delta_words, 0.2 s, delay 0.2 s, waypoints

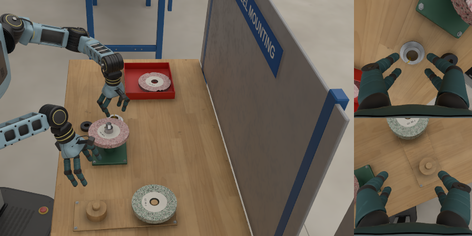R -211 1053 957, 42 90 -12, -27 0 -96, 98, tips 19 -57 131, 19 57 131, -19 57 131, -19 -57 131. L -171 1127 1363, 0 100 0, -82 0 -57, 53, tips 19 35 131, 19 -35 131, -19 -34 131, -19 34 131. Base. Camera 1199, 5 65 76, 100 -8 0

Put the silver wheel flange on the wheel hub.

R left 1 ccw 1 close 1m500500500r500499501 L down 25 away 1 tipaway 0 close 12t500495500i500506499m500506499r500493499 B500500500
